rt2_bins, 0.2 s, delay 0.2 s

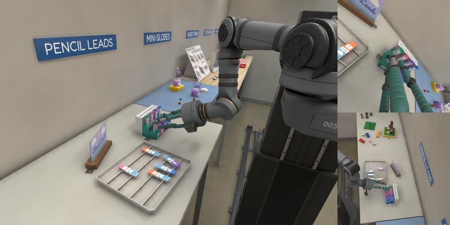R -15 -521 900, 0 -89 -45, 2 -45 89, 30. Base. Camera 639 -190 1293, -83 -36 -43, -43 90 5

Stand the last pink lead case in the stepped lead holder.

0 145 124 131 160 131 127 195 128 128 128
